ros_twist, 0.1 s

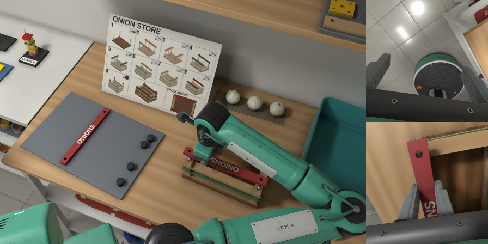R 329 -473 146, 4 -2 -100, 66 -75 4, 23. L 645 251 212, 0 0 -100, 0 -100 0, 110. Base. Camera -114 -180 1060, 52 -25 -81, -40 -91 2

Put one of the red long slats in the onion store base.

right_twist: {linear: {x: -0.012, y: 0.001, z: -0.010}, angular: {x: 0.00, y: 0.00, z: 0.00}}
right_gripper: {position: 0.000}
left_twist: {linear: {x: 0.000, y: 0.000, z: 0.000}, angular: {x: 0.00, y: 0.00, z: 0.00}}
left_gripper: {position: 0.110}
cmd_vel: {linear: {x: 0.000, y: 0.000}, angular: {z: 0.00}}
